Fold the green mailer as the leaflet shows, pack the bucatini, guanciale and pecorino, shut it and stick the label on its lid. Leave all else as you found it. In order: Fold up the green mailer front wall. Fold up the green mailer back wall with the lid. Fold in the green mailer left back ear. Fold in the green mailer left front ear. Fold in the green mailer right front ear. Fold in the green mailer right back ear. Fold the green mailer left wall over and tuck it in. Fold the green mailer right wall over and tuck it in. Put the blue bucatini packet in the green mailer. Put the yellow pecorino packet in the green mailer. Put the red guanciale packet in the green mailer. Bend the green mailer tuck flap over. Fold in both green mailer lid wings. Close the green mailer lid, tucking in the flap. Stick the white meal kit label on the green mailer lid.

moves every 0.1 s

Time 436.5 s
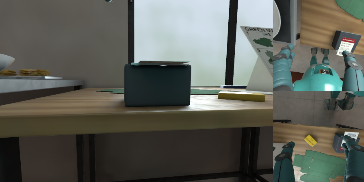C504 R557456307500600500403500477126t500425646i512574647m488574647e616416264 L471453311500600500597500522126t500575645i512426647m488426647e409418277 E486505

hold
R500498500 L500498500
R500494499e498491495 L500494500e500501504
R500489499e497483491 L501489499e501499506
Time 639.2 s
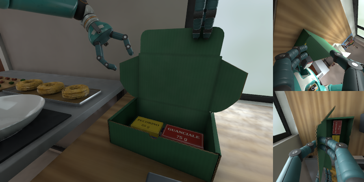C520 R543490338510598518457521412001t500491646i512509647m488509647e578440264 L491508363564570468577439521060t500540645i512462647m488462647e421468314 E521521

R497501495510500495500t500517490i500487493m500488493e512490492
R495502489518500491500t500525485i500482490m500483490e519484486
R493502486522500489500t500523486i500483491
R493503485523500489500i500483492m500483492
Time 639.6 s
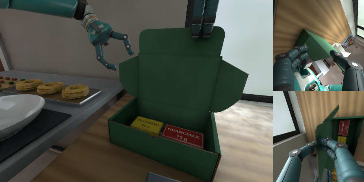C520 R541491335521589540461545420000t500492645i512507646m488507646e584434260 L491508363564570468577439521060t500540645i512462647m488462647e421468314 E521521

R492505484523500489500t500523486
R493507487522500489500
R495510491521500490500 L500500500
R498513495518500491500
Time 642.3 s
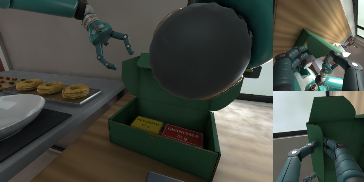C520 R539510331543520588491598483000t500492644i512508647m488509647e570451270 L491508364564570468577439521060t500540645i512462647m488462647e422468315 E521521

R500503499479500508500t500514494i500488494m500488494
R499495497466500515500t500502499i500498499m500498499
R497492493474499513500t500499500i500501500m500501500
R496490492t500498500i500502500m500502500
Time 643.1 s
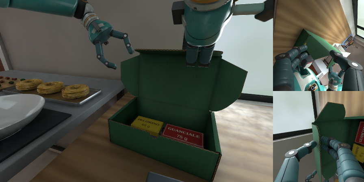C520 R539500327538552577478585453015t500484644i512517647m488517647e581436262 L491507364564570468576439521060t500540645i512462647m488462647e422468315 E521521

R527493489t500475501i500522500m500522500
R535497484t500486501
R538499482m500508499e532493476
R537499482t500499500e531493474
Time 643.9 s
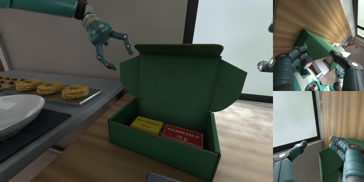C520 R566497314537552576478585453060t500461645i512538647m488538646e605432242 L491508364564570468577439521060t500540645i512462647m488462647e422468314 E521521

hold
hold
hold
hold
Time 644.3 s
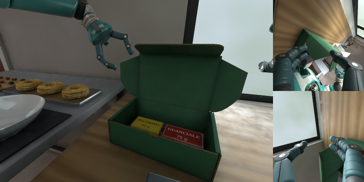C520 R566497314538553576478585452060t500461645i512538647m488538646e605432242 L491508364564570468577439521060t500540645i512462647m488462647e422468314 E521521

R501502503497512512500 L501502499
R501504506494523523500 L502503499
R501505507492526527500 L502503500
R502505506492526527500 L503503499
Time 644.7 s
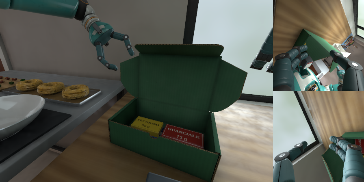C520 R567499315540568561444571458060t500461645i512538647m488538646e605433244 L491509363564570468577439521060t500540645i512462647m488462647e422468314 E521521

R502504506493527527500 L504502499
R502504506493527527500e502506502 L503502499
R503505507492526527500e504508500 L503502499
R503505507493526527500e506511499 L503503499
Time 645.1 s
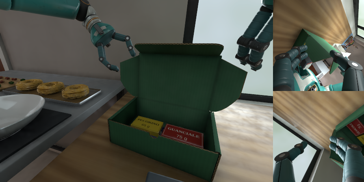C520 R568501318527589537408536483060t500461645i512538647m488538646e606437245 L493510363564570468577439521060t500540645i512462647m488462647e422469315 E521521

R503504506493526527500 L503501499
R504506505492526527500 L503504499
R504505506493526527500 L503503499
R504506506493527527500 L503502499
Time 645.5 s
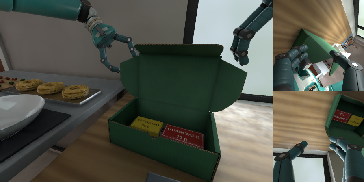C520 R568504320500598521402495521060t500461645i512538647m488538646e609443244 L494511362564570468577439521060t500540645i512462647m488462647e422469314 E521521

R504506505493527527500 L502502499
R504506505493526527500 L503503498
R504507505493526527500e512518491 L503503498
R504509505493526527500e512518490 L503503499
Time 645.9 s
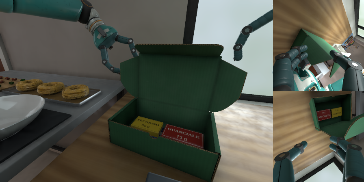C520 R569506322467593517428464560060t500461645i512538647m488538646e614452241 L495512362564570468577439521060t500540645i512462647m488462647e422470315 E521521

R502509506493526527500 L502502499
R501509506493526526500 L503502498
R499510505493524524500 L503503498
R495510505495520521500 L503503499
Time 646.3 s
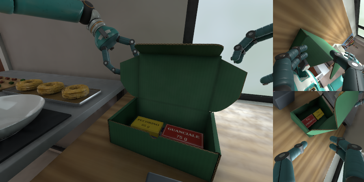C520 R569510325442577526474452584060t500461645i512538647m488538646e619461236 L497512361564570468577439521060t500540645i512462647m488462647e422470315 E521521

R488513507497511512500 L502503499
R482514509 L504503498
R477509510501500500500 L511501494
R476503510502499499500e491498513 L519500489501501500500
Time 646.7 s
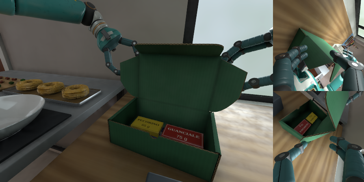C521 R561515328437571531488452587060t500461645i512538647m488538646e618466238 L499513360564570468577439521060t500540645i512462647m488462647e423471314 E521521

R475500510 L523499487
R476500508502498499500 L522500485502502499500
R480501498507495497500 L511501482506505496500e487498497
R485502487511493494500 L499503480511507494500
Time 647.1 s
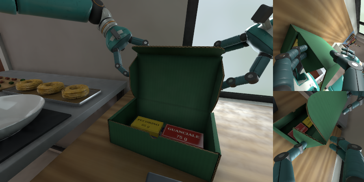C521 R552515331437571532483448584061t500459645i512538647m488538646e614465242 L507513353564570469576437514061t500540645i512462647m488460647e421470314 E521521

R487504481514493493500t500502500 L492504478514507493500m500503500
R488506480515494493500 L492506479515506493500
R489508480515494492500 L492508480515506493500
R489510481515495492500t500502501e508490487 L493509481515506493500m500503500
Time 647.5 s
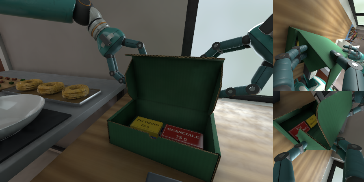C520 R547517323442570541468434568060t500461645i512538647m488538646e619463235 L503516344568569478570429492061t500540645i512462647m488461647e406471309 E521521

R489512482514495492500 L493512482515505493500t500499500
R490513483514495492500 L493513483515505494500m500503500
R491515485514495491500i500499499 L494515484515505494500m500503500
R491516485514495491500 L495516486515505494500
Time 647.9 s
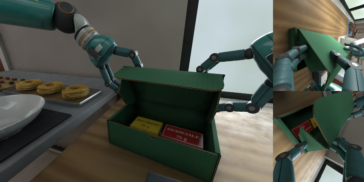C520 R543522316448568552455426550059t500462646i512539647m488538646e621460232 L500521337574567489561427470060t500539645i512462647m488462646e395472303 E521521

R492517486514494491500 L495517487515505494500m500503500
R493517489513495492500 L496517489514504495500
R496510494508498495500 L498511493509502497500
R498503498503499499500
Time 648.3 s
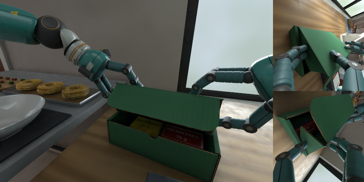C520 R540528312451564560444425534059t500461646i512538646m488538646e623468229 L498527333578563497554431452060t500539645i512462647m488462646e389475298 E521521

Rt500501499
hold
R501498500500499497500i500500501
R502487498500493485500e495477508
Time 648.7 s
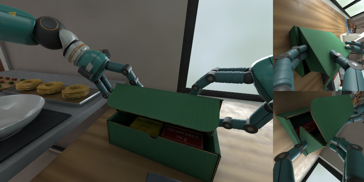C520 R540528311452564560442425533061t500460645i512538646m488538646e623467229 L498527333578562498554431452060t500539645i512462647m488462646e389475298 E521521

R503475496499485473500e488455516
R502474498496480468500e480448523 Lm500502500
R500481503493478468500t500500501
R495484508491475470500t500499500
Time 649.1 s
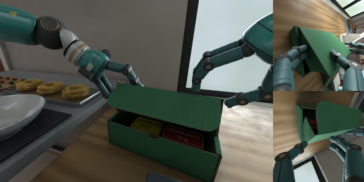C520 R542519311470584545410460515059t500462645i512538647m488538646e615448239 L499527333578562497554431452060t500540645i512462647m488463646e389475298 E521521

R489487507490473472500
R478492497491471475500 Lm500501500
R471497487493469478500 Lt500498500
R472500491496467481500
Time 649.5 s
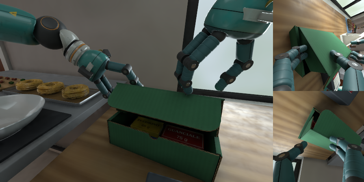C520 R534515309491597524403497475060t500461645i512538647m488538646e598439253 L499527333578563497554431452060t500540645i512462647m488463646e389475298 E521521

R475503500498466484500e466495521
R475505504498466486500e466498520 Lm500501501
R474507504497466486500e466502519
R474511504496465487500e465507519 Lm500501501
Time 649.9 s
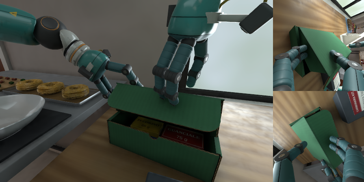C520 R523517310503598518430514430060t500461645i512538647m488538646e583439262 L498527333578563497554431452060t500539646i512462647m488462647e389475298 E521521

R475511504496467488500e466507515 L499499502
R484509503498480493500 L492494511500501502500m500501500
R493504502 L486488523500501506500
R498503502 L491485535501502515500
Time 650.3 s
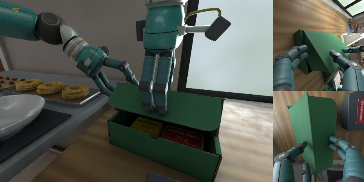C520 R515521311509598516457518411060t500461645i512538647m488538646e573442267 L495525338575566497556433452059t500538645i512462647m488463647e390473299 E521521

R498503502500500500500 L501485544502503525500t500501500m500499500
R498503502i500500499 L510489544502503529500
R499503502 L517496536503503529500
R498502502 L529508523503503528500
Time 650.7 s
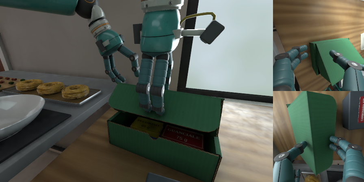C521 R514522312509598515457518411060t500461645i512538646m488538646e572442267 L498522355544590496575461446060t500539645i512462647m488462647e412467312 E521521

R498502502 L540519511503503526500
R498503502 L544526505502503525500
R498503502 L542527502502503523500
R497502502m500500501 L531528496503502516500
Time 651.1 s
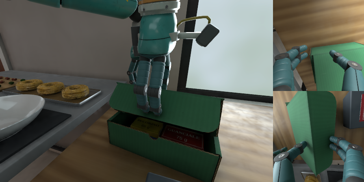C520 R513523313509598515457518411061t500460645i512538646m488538646e571443268 L514532358508600497581491442060t500539645i512462647m488462647e449467316 E521521

R497503502t500501501 L518528489502501508500
R499507504 L507529486501500503500
R501511506i500500501m500499500 L503527486
R504512509502500499500t500502500 L502516491
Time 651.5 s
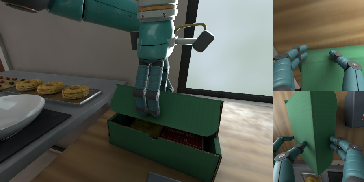C520 R513525314509598516457518411062t500460646i512539646m488540647e570445269 L519544353500600499581499441060t500539645i512462647m488462647e456473315 E521521

R506511511503500499500 L501505497
R507510511504500498500t500503500i500497500
R506509511504500498500t500505499i500494499m500495499 L500501500
R504506507
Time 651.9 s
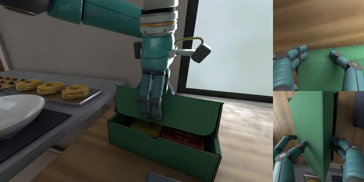C520 R515529319511597521458524412059t500462646i512539647m488539647e569447269 L519545352501600499581499441060t500539645i512462647m488462647e456473315 E521521

Rt500502500i500497500m500497500
Rt500499500i500499500m500499500
Rm500500501
Rt500498500i500500501
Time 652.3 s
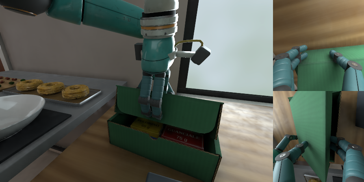C520 R516529319511597521458524412057t500463645i512538646m488538647e569448269 L519545352501600499581499441060t500539645i512462647m488462647e456473315 E521521

Rm500501500
hold
Ri500499500 L500500500
Rt500499501
R501501501t500499500m500499500
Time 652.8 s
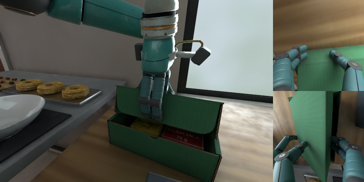C520 R516529319511597521458524413061t500461646i512540647m488540647e569448269 L519545352501600499581499441060t500539645i512462647m488462647e455473315 E521521

Rt500501500
Rt500502500i500497500m500497500
R500503499503500499500t500503500i500496500
R499508496507500497500
R498512494507500496500i500497500e493496501
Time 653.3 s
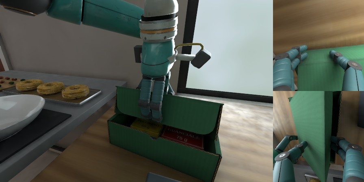C520 R516531319513596526458529414060t500462646i512539647m488539647e569447269 L519545352501600499581499441060t500539645i512462647m488462647e455473315 E521521

R498515494t500501500i500498500m500499500e493501502 Le501497500
R498514493497500501500i500499500
R498508493489500505500t500501500
R498505493485500508500t500503500
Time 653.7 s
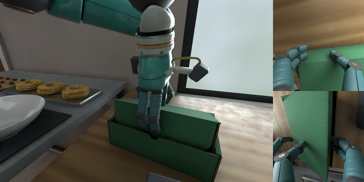C520 R514535316512597523458526413063t500459646i512539647m488539647e568449270 L519545352501600499581499441060t500539645i512462647m488462647e456473315 E521521

R497505493484500508500t500508499i500496499m500497499
R497507493484500507500t500508499i500495499m500495499
R497508495485500507500t500509499i500495499
R498509497488500506500t500509499i500495499m500495500 L500500500
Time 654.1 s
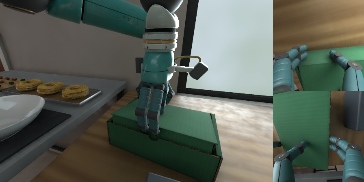C520 R513537314502600501456502410057t500462645i512536646m488536646e570456270 L519545352501600499581499441060t500539645i512462647m488462647e456473315 E521521

R499511497492500504500t500506500i500497500m500497500
R499509498495500503500t500497501i500504501m500503501
R499505498t500494501i500505501
Rt500492501
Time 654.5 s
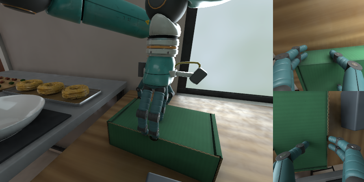C520 R513539313498600494456494410054t500465645i512536647m488536647e570460271 L519545352501600499581499441060t500539645i512462647m488462647e456473315 E521521

R499504499t500493501
Rt500493501
R500500501500500500500t500493501
Rt500492502
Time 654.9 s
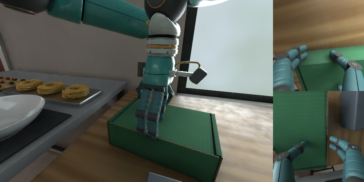C520 R513539313498600495456495410060t500460645i512538647m488537647e570459271 L519546352501600499581499441060t500539645i512462647m488462647e456473315 E521521

Rt500494501
hold
Rt500497500
Rt500498500
Rt500499500
hold
Rt500500499
Rt500501500
R500502499
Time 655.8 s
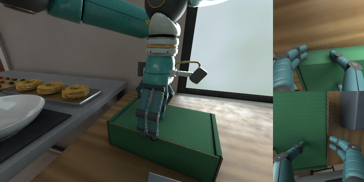C520 R513539313498600495456494410062t500458646i512538647m488537647e570459270 L519545352501600499581499441060t500539645i512462647m488462647e456473315 E521521

R500504499499500501500t500502500
R500506499498499501500
Rt500502500
R499506498t500502500
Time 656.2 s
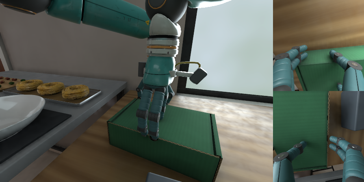C520 R513539313498600495457494410061t500459645i512538647m488537647e570460271 L519546352501600499581499441060t500539645i512462647m488462647e456473315 E521521

hold
Rt500503501
R500502497498500501500t500506501i500495500m500495500 L500497501t500495500i500505500m500505500
R504488495498502501500t500512501i500488500m500488500 L499486504
